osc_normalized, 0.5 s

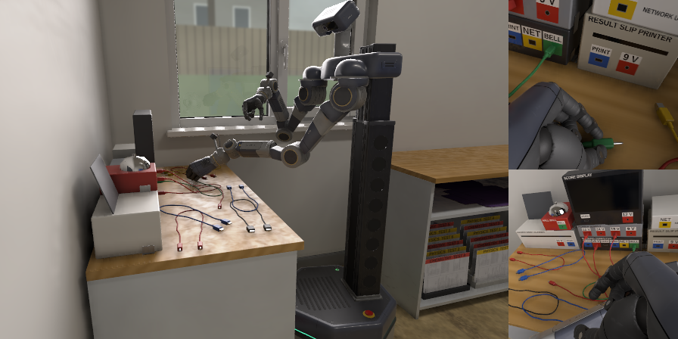R 365 -96 1044, -10 73 -68, 99 13 0, 19, tips 15 23 125, 15 71 125, 6 43 74, -10 40 66, -21 39 59. L 648 -176 780, 45 -58 -68, -79 -61 -1, 0, tips 14 -35 124, 17 -56 125, 6 -44 71, -10 -40 63, -21 -39 57. Base. Camera 560 1373 1175, -13 -96 -23, -99 13 0

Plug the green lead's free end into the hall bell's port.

[0.000, 0.000, 0.000, 0.000, 0.000, 0.000, 0.60, 0.000, 0.000, 0.000, 0.000, 0.000, 0.000, 0.000, 0.000, 0.000, 0.000, 0.000, 0.000, 0.000, 0.000, 0.000, 0.012, 0.359, 0.439, -0.010, -0.013, 0.250, 0.99, -0.004, 0.019, 0.011, -0.004, -0.012, 0.013, 0.000, 0.000, -0.025, 0.001, 0.000, -0.023, -0.002, -0.005, -0.023, 0.000, 0.000, 0.000]
